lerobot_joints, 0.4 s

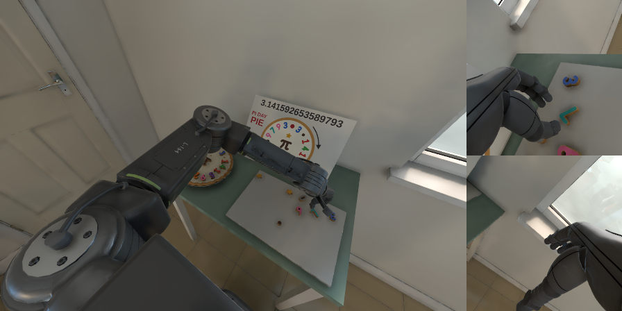R joints 140 67 -126 109 87 -66 41, 522 -320 327, 0 0 -100, 100 0 0, 81, tips 13 -10 103, 18 89 104, 3 90 105, -11 90 102, -24 88 86. L joints 88 20 -110 97 50 -48 65, 530 -31 69, -1 1 -100, -85 53 1, 28, tips 13 -19 104, 20 -59 105, 6 -60 106, -8 -34 55, -18 -33 50. Torso joints 714. Base. Camera 122 44 588, 59 41 -69, 57 -82 0
{"right_j1.pos": 139.9, "right_j2.pos": 66.9, "right_j3.pos": -125.8, "right_j4.pos": 109.2, "right_j5.pos": 86.7, "right_j6.pos": -65.8, "right_j7.pos": 41.4, "right_grip.pos": 100, "right_thumb_x.pos": 12.5, "right_thumb_y.pos": -10.4, "right_thumb_z.pos": 103.3, "right_index_x.pos": 17.7, "right_index_y.pos": 89.0, "right_index_z.pos": 104.3, "right_middle_x.pos": 3.3, "right_middle_y.pos": 89.6, "right_middle_z.pos": 105.3, "right_ring_x.pos": -10.5, "right_ring_y.pos": 89.9, "right_ring_z.pos": 102.2, "right_little_x.pos": -23.7, "right_little_y.pos": 87.8, "right_little_z.pos": 85.8, "left_j1.pos": 87.7, "left_j2.pos": 20.3, "left_j3.pos": -110.0, "left_j4.pos": 96.9, "left_j5.pos": 49.8, "left_j6.pos": -48.2, "left_j7.pos": 65.0, "left_grip.pos": 34, "left_thumb_x.pos": 12.7, "left_thumb_y.pos": -18.9, "left_thumb_z.pos": 104.1, "left_index_x.pos": 20.2, "left_index_y.pos": -58.9, "left_index_z.pos": 105.1, "left_middle_x.pos": 5.9, "left_middle_y.pos": -59.6, "left_middle_z.pos": 105.6, "left_ring_x.pos": -8.1, "left_ring_y.pos": -33.7, "left_ring_z.pos": 55.4, "left_little_x.pos": -18.0, "left_little_y.pos": -32.7, "left_little_z.pos": 50.1, "t1.pos": 713.7, "forward.pos": 0.0, "left.pos": 0.0, "turn_left.pos": 0.0}

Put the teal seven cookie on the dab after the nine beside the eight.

{"right_j1.pos": 140.0, "right_j2.pos": 66.9, "right_j3.pos": -125.7, "right_j4.pos": 109.1, "right_j5.pos": 86.9, "right_j6.pos": -65.9, "right_j7.pos": 41.3, "right_grip.pos": 100, "right_thumb_x.pos": 12.5, "right_thumb_y.pos": -10.3, "right_thumb_z.pos": 103.3, "right_index_x.pos": 17.8, "right_index_y.pos": 89.0, "right_index_z.pos": 104.3, "right_middle_x.pos": 3.3, "right_middle_y.pos": 89.6, "right_middle_z.pos": 105.3, "right_ring_x.pos": -10.6, "right_ring_y.pos": 89.9, "right_ring_z.pos": 102.2, "right_little_x.pos": -23.7, "right_little_y.pos": 87.8, "right_little_z.pos": 85.8, "left_j1.pos": 84.9, "left_j2.pos": 17.2, "left_j3.pos": -110.5, "left_j4.pos": 93.3, "left_j5.pos": 46.9, "left_j6.pos": -47.3, "left_j7.pos": 66.8, "left_grip.pos": 35, "left_thumb_x.pos": 12.7, "left_thumb_y.pos": -18.9, "left_thumb_z.pos": 104.0, "left_index_x.pos": 20.2, "left_index_y.pos": -59.2, "left_index_z.pos": 105.1, "left_middle_x.pos": 5.8, "left_middle_y.pos": -59.6, "left_middle_z.pos": 105.6, "left_ring_x.pos": -8.1, "left_ring_y.pos": -33.8, "left_ring_z.pos": 55.4, "left_little_x.pos": -17.9, "left_little_y.pos": -32.7, "left_little_z.pos": 50.2, "t1.pos": 712.5, "forward.pos": -0.1, "left.pos": 0.1, "turn_left.pos": 0.0}
